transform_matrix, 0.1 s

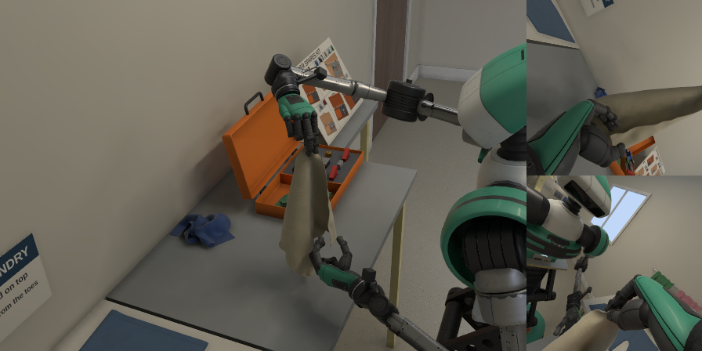R 474 -8 1180, -29 31 -91, -61 67 42, 0, tips 14 40 125, 24 48 125, 6 50 126, -10 43 56, -22 42 51. L 420 17 944, 38 -89 24, -92 -34 16, 28, tips 15 -25 124, 24 -69 126, 6 -68 125, -10 -40 66, -22 -39 60. Base. Camera 23 1115 1838, 39 -76 -51, -90 -42 -6
right matrix: -0.738 -0.609 -0.289 0.474 -0.674 0.671 0.307 -0.008 0.007 0.422 -0.907 1.180; gripper: 0.000; thumb: 0.014 0.040 0.125; index: 0.024 0.048 0.125; middle: 0.006 0.050 0.126; ring: -0.010 0.043 0.056; little: -0.022 0.042 0.051
left matrix: 0.062 -0.924 0.376 0.420 0.287 -0.345 -0.894 0.017 0.956 0.164 0.244 0.944; gripper: 0.028; thumb: 0.015 -0.025 0.124; index: 0.024 -0.069 0.126; middle: 0.006 -0.068 0.125; ring: -0.010 -0.040 0.066; little: -0.022 -0.039 0.060
base: 0.000 0.000 0.000

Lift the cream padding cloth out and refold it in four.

right matrix: -0.738 -0.610 -0.289 0.474 -0.675 0.671 0.307 -0.008 0.007 0.422 -0.907 1.180; thumb: 0.017 0.059 0.118; index: 0.022 0.042 0.122; middle: 0.005 0.041 0.121; ring: -0.010 0.044 0.056; little: -0.021 0.041 0.051
left matrix: 0.064 -0.924 0.377 0.422 0.286 -0.345 -0.894 0.010 0.956 0.165 0.242 0.945; gripper: 0.026; thumb: 0.015 -0.026 0.124; index: 0.024 -0.066 0.126
